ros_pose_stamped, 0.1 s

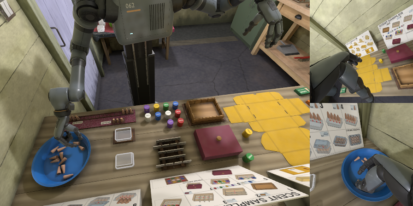R 396 -456 902, 33 37 -87, 54 -83 -15, 9, tips 16 28 124, 25 64 125, 6 44 75, -13 40 67. L 371 419 1226, 1 0 -100, -98 -17 -1, 96, tips 17 13 122, 29 -106 123, 6 -107 125, -18 -107 121. Base. Camera 796 -207 1551, -59 21 -78, 35 94 -1
right_pose: {position: {x: 0.3960, y: -0.4557, z: 0.9024}, orientation: {x: -0.931, y: -0.259, z: -0.215, w: 0.141}}
right_gripper: {position: 0.0090}
right_thumb: {thumb_x: 0.0163, thumb_y: 0.0284, thumb_z: 0.1235}
right_index: {index_x: 0.0250, index_y: 0.0640, index_z: 0.1249}
right_middle: {middle_x: 0.0056, middle_y: 0.0439, middle_z: 0.0747}
right_ring: {ring_x: -0.0131, ring_y: 0.0402, ring_z: 0.0666}
left_pose: {position: {x: 0.3712, y: 0.4191, z: 1.2264}, orientation: {x: -0.766, y: 0.643, z: -0.002, w: 0.004}}
left_gripper: {position: 0.0960}
left_thumb: {thumb_x: 0.0169, thumb_y: 0.0126, thumb_z: 0.1220}
left_index: {index_x: 0.0291, index_y: -0.1060, index_z: 0.1235}
left_middle: {middle_x: 0.0056, middle_y: -0.1069, middle_z: 0.1246}
left_ring: {ring_x: -0.0180, ring_y: -0.1070, ring_z: 0.1210}
base: {forward: 0.0000, left: 0.0000, turn_left: 0.000}

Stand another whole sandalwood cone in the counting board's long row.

right_pose: {position: {x: 0.4030, y: -0.4661, z: 0.8807}, orientation: {x: -0.959, y: -0.179, z: -0.200, w: 0.096}}
right_gripper: {position: 0.0088}
right_thumb: {thumb_x: 0.0164, thumb_y: 0.0289, thumb_z: 0.1236}
right_index: {index_x: 0.0246, index_y: 0.0636, index_z: 0.1249}
right_middle: {middle_x: 0.0056, middle_y: 0.0439, middle_z: 0.0748}
right_ring: {ring_x: -0.0132, ring_y: 0.0408, ring_z: 0.0664}
left_pose: {position: {x: 0.3711, y: 0.4203, z: 1.2260}, orientation: {x: -0.766, y: 0.643, z: -0.003, w: 0.004}}
